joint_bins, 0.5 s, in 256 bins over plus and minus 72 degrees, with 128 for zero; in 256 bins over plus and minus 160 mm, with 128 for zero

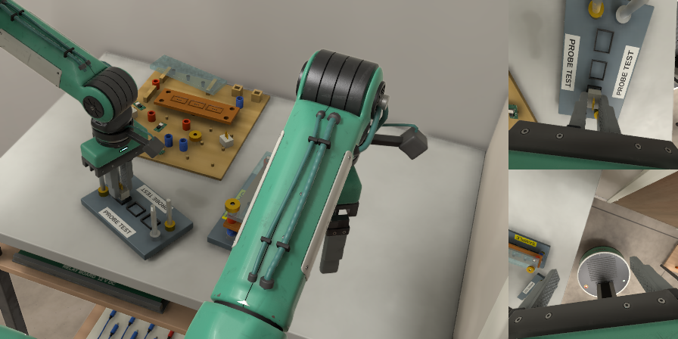R joints 49 5 -50 89 43 -115 58, 578 11 301, 0 0 -100, 0 -100 0, 110. L joints -13 55 -29 114 39 -72 -16, 318 370 47, 0 -1 -100, -80 -60 0, 17. Torso joints 856. Base. Camera 384 -531 917, 14 72 -68, 99 -15 5

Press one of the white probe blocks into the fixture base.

128 128 128 128 128 128 128 255 128 127 127 126 127 129 127 0 128 128 128 128
